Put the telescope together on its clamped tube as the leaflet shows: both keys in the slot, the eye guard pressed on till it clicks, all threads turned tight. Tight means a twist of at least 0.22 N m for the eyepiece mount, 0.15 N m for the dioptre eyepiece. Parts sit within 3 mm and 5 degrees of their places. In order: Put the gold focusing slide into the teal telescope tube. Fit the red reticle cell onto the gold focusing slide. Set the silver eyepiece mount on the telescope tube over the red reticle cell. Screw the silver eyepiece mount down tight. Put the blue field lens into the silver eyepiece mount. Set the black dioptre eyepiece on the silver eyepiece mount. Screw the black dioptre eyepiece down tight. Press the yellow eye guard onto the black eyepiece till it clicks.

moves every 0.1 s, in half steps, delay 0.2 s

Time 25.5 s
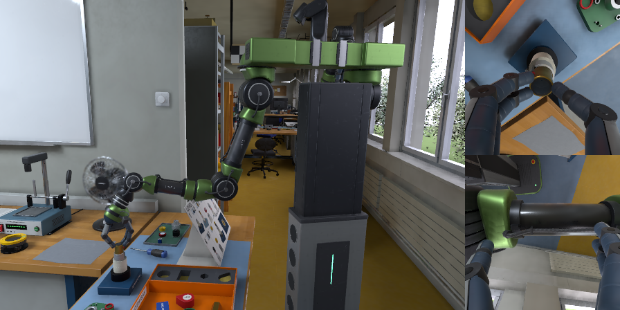C510 R633484608500600500481500598126t500425646i512574647m488574647e627506663 L397639520500600500421500439022t500520645i512481646m488481646e496588544

hold
hold
hold
hold
Lt500489497i500510497m500510497
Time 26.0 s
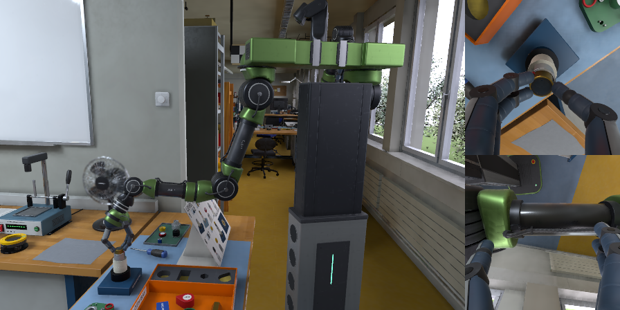C510 R633484608500600500481500598126t500425646i512574647m488574647e627506663 L397642520500600500421500439022t500521645i512481646m488481646e497588544

Lt500496499i500503499m500503499
Lt500501500i500499500m500499500
Lt500502500i500498500m500498500
Lt500503500i500497500m500497500
Lt500503500i500496500m500496500
Lt500504500i500494500m500494500
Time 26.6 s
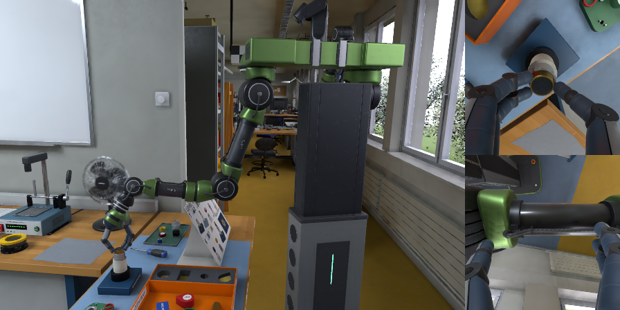C510 R633484609500600500481500598126t500425646i512574647m488574647e627506663 L397642520500600500421500439028t500524645i512479646m488479646e497588544

hold
Lt500502500
hold
Lt500501500m500499500
hold
L502494499
L502486499
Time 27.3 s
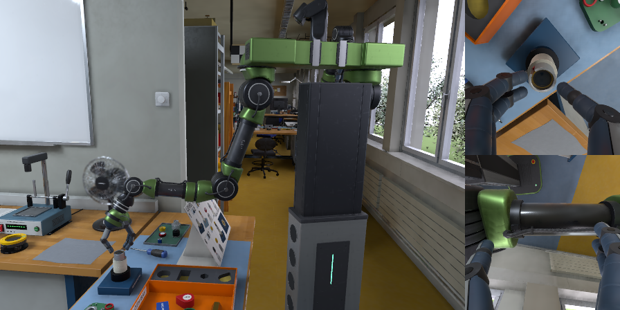C510 R633484608500600500481500598126t500425646i512574647m488574647e627506663 L397642520500600500421500439038t500528645i512473646m488473647e497588544

L503478503t500504500i500496500m500496500
L507472527500496500500
L512472559500490500500
L518480597500482500500
L522488623500478500500
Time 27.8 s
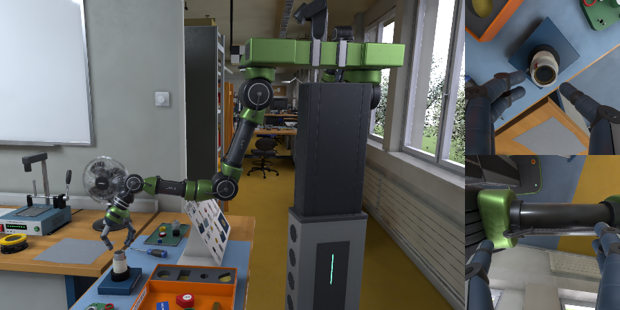C510 R633484608500600500481500598126t500425646i512574647m488574647e627506663 L398638524500600500422500437045t500532645i512469646m488469647e497588545

L525494639500476500500
L526498643500476500500
L525500645502474499500
L524504643502474499500
L525508643502474499500
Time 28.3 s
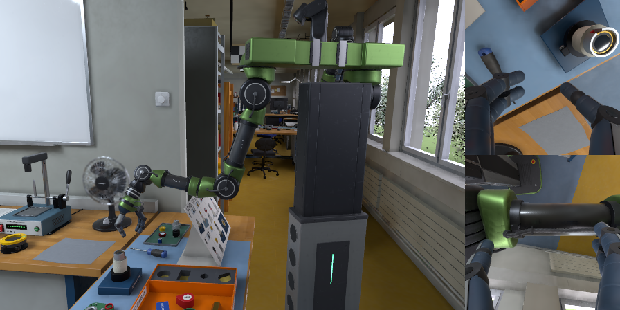C510 R633484609500600500481500598126t500425646i512574647m488574647e627506663 L402637548499600499432499427046t500532645i512469646m488469647e500589551

L526512643500474500500
L526516643500476500500
L526520643500476500500
L526526643501476497500
L526530643502474499500
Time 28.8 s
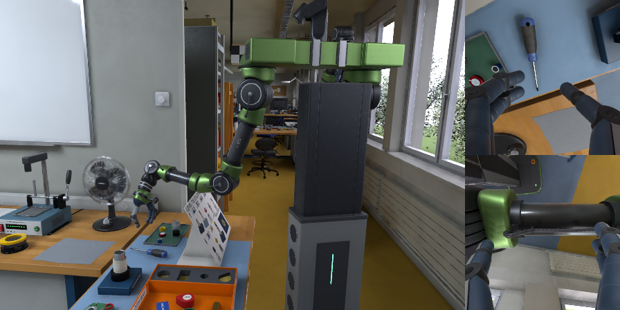C510 R633484609500600500481500598126t500425646i512574647m488574647e627506663 L407640580499600499448499415046t500532645i512469646m488469647e496587561

L526534641502476499500
L525536639502476499500
L524536635502476499500
L523532627500478500500
L521526605500482500500
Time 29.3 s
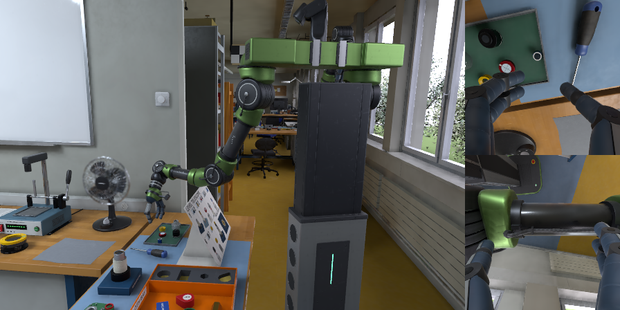C510 R633484609500600500481500598126t500426646i512574647m488574647e627506663 L411647605500600500461500408046t500532645i512469646m488469647e490582572

L517518579500486500500
L513510546
L507504523
L504500505502498499500
hold
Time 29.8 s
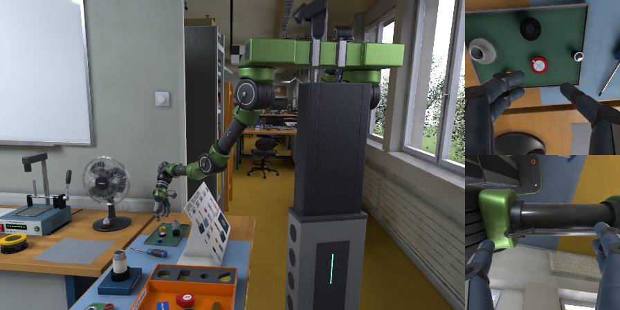C510 R633484609500600500481500598126t500426646i512574647m488574647e627505663 L414652624500600499472499404046t500532645i512469646m488469647e483573586

hold
hold
R502504499 L502502499
R504518499e498522501 L504516499e499516503
R503500497e500504500 L501498497e497498503
